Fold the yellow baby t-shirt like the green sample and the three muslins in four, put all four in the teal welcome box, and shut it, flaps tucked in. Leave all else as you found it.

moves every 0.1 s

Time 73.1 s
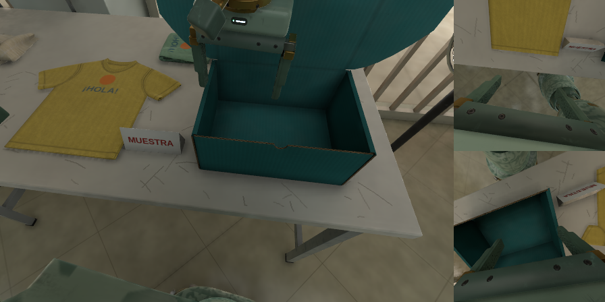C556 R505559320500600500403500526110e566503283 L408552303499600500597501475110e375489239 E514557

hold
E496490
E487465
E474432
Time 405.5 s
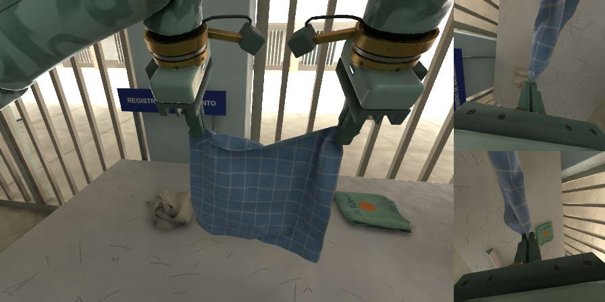C526 R544532325509591541513458590002e593490255 L487531334506591542487542410002e420514299 E508526

hold
hold
hold
hold
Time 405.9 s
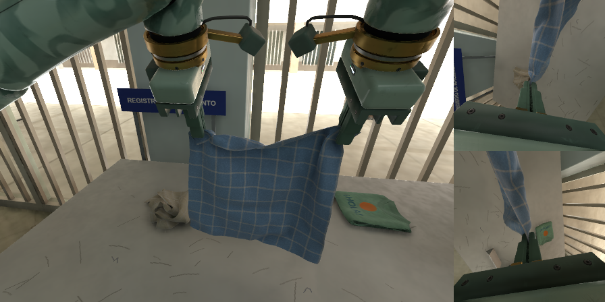C526 R544532325509591541513458590002e593490255 L487532334506591542487542410002e420514299 E508526

hold
hold
hold
hold
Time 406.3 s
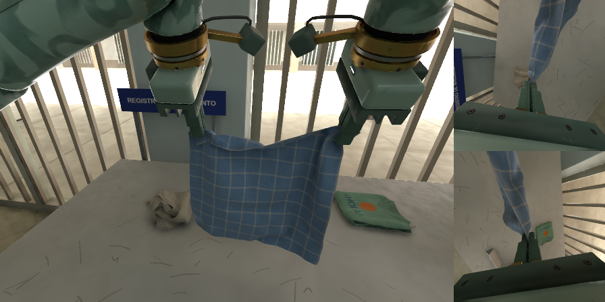C526 R544532325509591541513458590002e593491255 L487532334506591542487542410002e420514299 E508526

hold
hold
hold
hold
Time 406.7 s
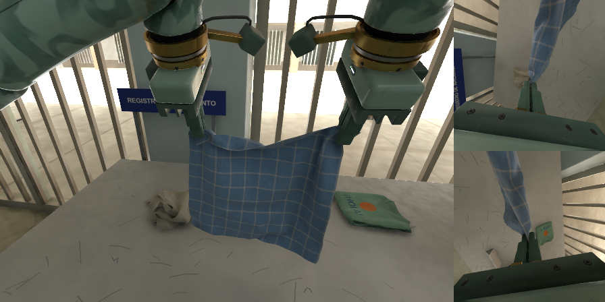C526 R544532325509591541513458590002e593491255 L487532334506591542487542410002e420514299 E508526

hold
hold
hold
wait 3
R501499506501500500500 L500499506501500500500
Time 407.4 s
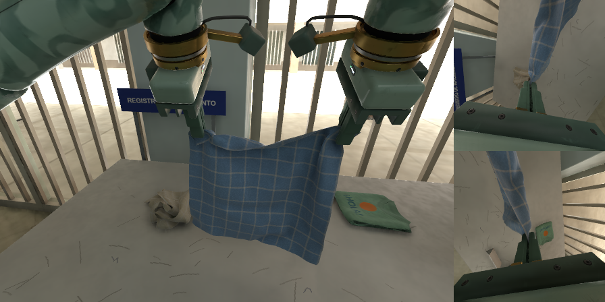C526 R544532325509591541513458590002e593491255 L487532334506590542487543410002e420514299 E508526

R503499513502500500500 L501499513502500500500
R505500519503500500500 L501500519503501500500
R506500523503499500500 L502499524504501499500
R506499525504499500500 L502499525504500499500
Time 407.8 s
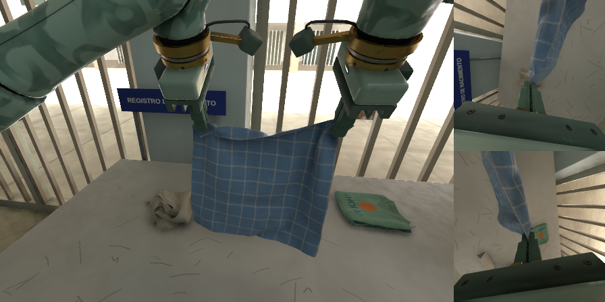C526 R546532334508589545513455588002e592492258 L487531343507589545487546412002e422518301 E508526

R506499525504499500500 L502499525504500499500e512515508
R505499524504499501500 L503498525504500499500
R504500525504500501500 L504499526504500499500
R504501527505500500500 L504501527504500500500
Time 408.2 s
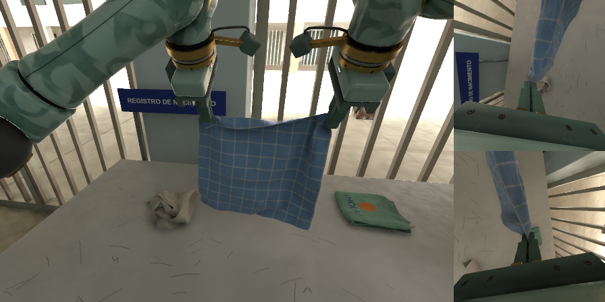C526 R549532346508587549513450586002e590495263 L488532355508587549487550414002e428523304 E508526

R504502529504500499500 L504502530505500500500
R504504531504500499500 L505503531505500499500
R504506531505500499500 L505505531505500499500
R504507528505500500500 L505507528505500499500
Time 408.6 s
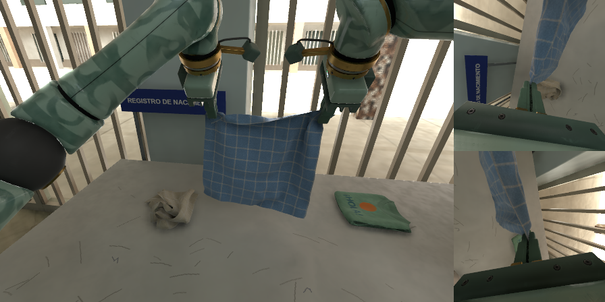C526 R551535360509584554512445583002e585499269 L490535368508584554488554417002e435529306 E508526

R503508523504499500500 L504507523505500499500
R502510515504499499500 L502508515504500499500
R501512507 L502511507503501500500
R500516499 L500516499
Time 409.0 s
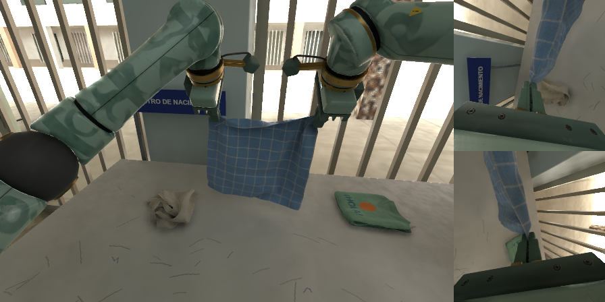C526 R552540365509581558511442580002e584504273 L491540374509581558487558420002e438533307 E508526

R499521493 L499522494
R499525490 L499525490
R499526488499500501500 L499527488498500500500
R498525486498500501500 L498526486
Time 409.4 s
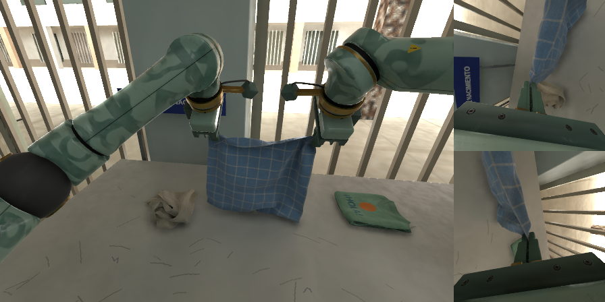C526 R551551361508582557512442581002e589507272 L491551370508582557488558419002e432541308 E508526

R498524485497500500500 L497525485497500500500
R498523483497500500500 L496523483497500500500
R497523481497500501500 L497523481497500500500
R497523479497500501500 L498523479497500501500
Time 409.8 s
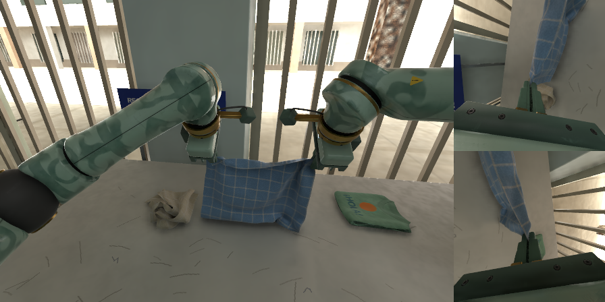C526 R550562354508584554512446583002e593509271 L490562363508584554488555417002e426547307 E508526

R497523477497500500500 L497523478496500501500
R497522477497500500500e507500496 L496523477e490513498
R497520478 L496520478497500500500
R498512486498500500500 L497512486
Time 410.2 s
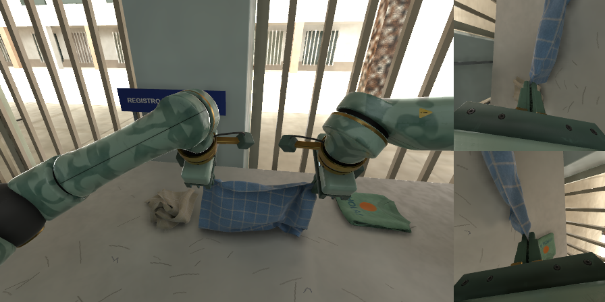C526 R549571344508586551512448585002e597510270 L488571353508586551488552415002e421552306 E508526

hold
L500500499
hold
hold
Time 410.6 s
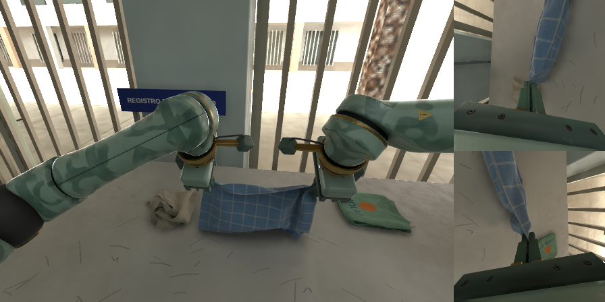C526 R549571344508586550512450585002e597510270 L488571353508586550487551415002e421552306 E508526

hold
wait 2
R500499499
R500501497 L500502497
R499509489499501501500 L499510489498500501500
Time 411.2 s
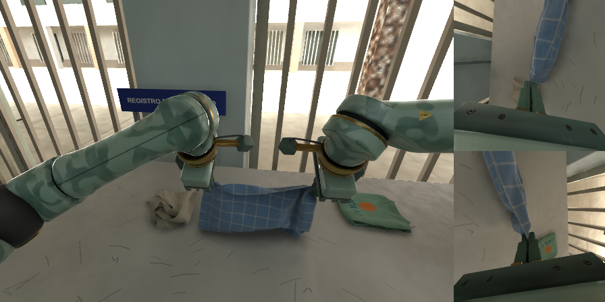C526 R549571344508586550512449585002e597510270 L488571353508586551487551415002e420553306 E508526

R497517481498501501500 L497518481497500501500
R496521477498500501500 L496521477497500501500
R496521477497500500500 L496522476496500501500
R497522477496500500500 L497521477496500501500
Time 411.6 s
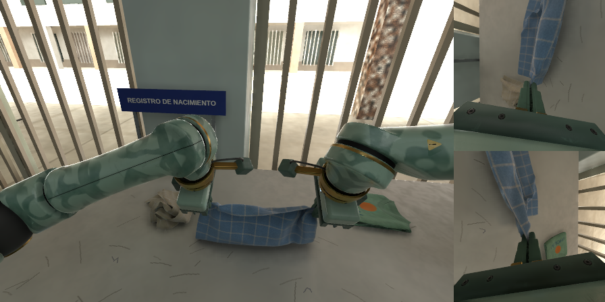C526 R547580335507588547513452587002e600512269 L487580344507588547487547413002e416555305 E508526

R497522476496500501500 L497521477496500500500
R497520476497500501500 L496520476496500500500
R496518476497500500500 L496519475497500501500
R496518476497500500500 L496518476497500501500e495509496
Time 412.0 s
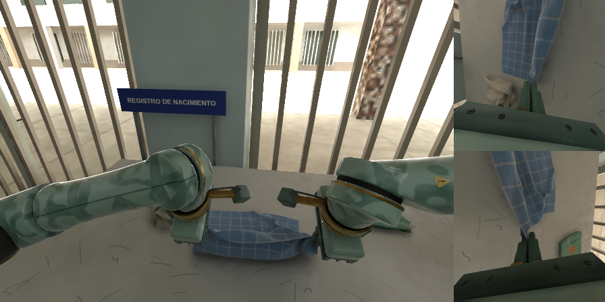C526 R546589325506590543514457589002e602515269 L485589334506590543487543411002e413559303 E508526

R497517476496500501500 L496517477496500501500
R497515476495500501500 L496515476495500501500
R497515476494500501500 L497514475494500501500
R496514476494500501500 L496514476494500501500
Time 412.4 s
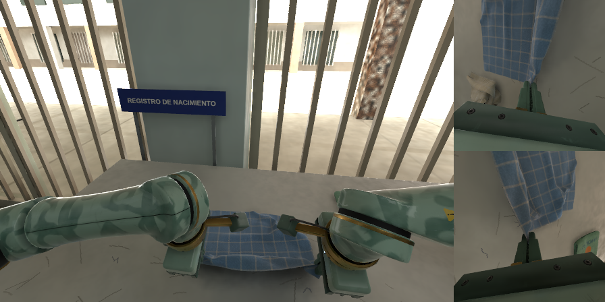C526 R544596315505593537514463592002e603518270 L484597323505593537486537408002e411561302 E508526

R496513476495500501500 L496513476494500501500
R497512476495500500500 L496512476494500501500
R497511476494500500500 L497511476495500501500
R496510478494499501500 L497509478495500501500
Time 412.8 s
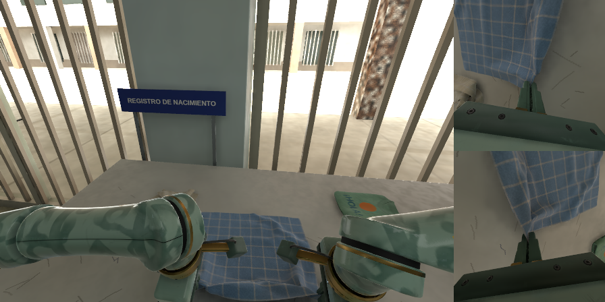C526 R543602304505596529515470594002e603520271 L482602313504596529486530406002e409562301 E508526

R497508479495500501500 L497508479495500500500e498506498
R497507480495500501500 L497507480495500500500
R497507481496500501500 L497506481495500501500
R498506482496500501500 L497505482495500501500
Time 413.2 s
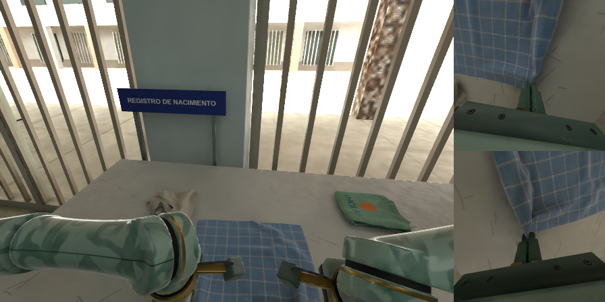C526 R541606296503597523515477596002e604522271 L481605304503597522486523404002e409563301 E508526

R498505483495500500500 L497505483495500501500
R497504483495500500500e498500502 L497505483495500501500
R498504485496500501500e500500500 L497504485496500501500
R499502488497500501500 L498502489497500500500
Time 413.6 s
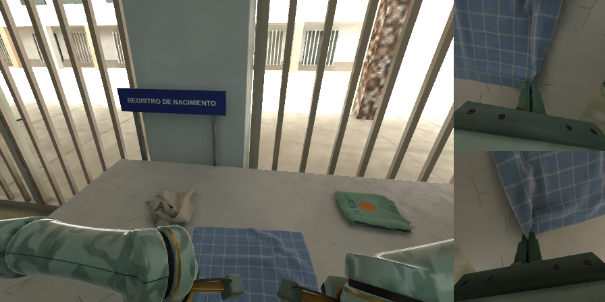C526 R540608289502599516515484597002e604523271 L480608297502599516486516402002e408563300 E508526

R499501492497500500500 L499500492498500500500
hold
L500500499
hold
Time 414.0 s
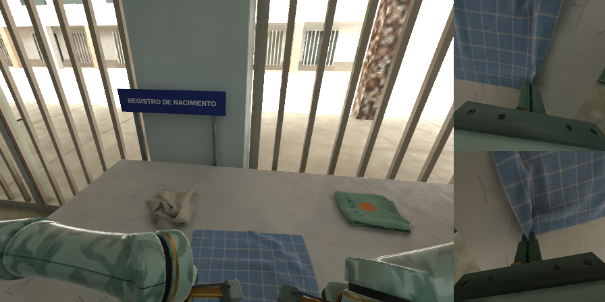C526 R540608287502599514515486598002e603524272 L480608296502599514486514402002e408563300 E508526

hold
E499503
E493521
E483549
E475576
